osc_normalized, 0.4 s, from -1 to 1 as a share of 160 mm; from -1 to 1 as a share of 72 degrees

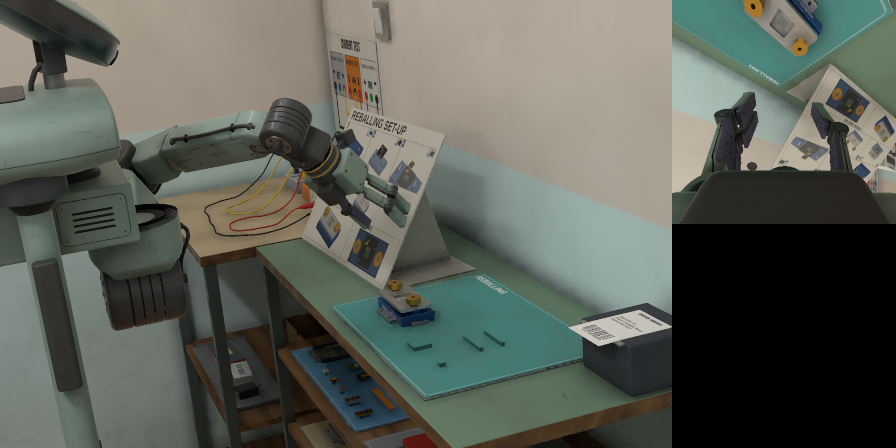R 642 134 170, 64 20 -74, -56 79 -26, 70. Camera 111 -1446 638, 26 92 -27, 95 -30 -11

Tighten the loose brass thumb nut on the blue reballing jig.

done
